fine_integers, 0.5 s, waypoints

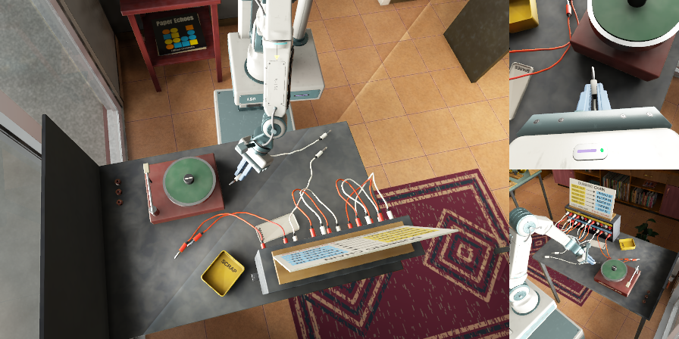R 507 -144 47, 34 -46 -82, -81 -58 -1, 10. Camera 881 -194 1020, -37 9 -93, 12 99 5
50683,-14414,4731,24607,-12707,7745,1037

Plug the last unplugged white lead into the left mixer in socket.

59576,-10658,8305,28462,-5458,8980,0
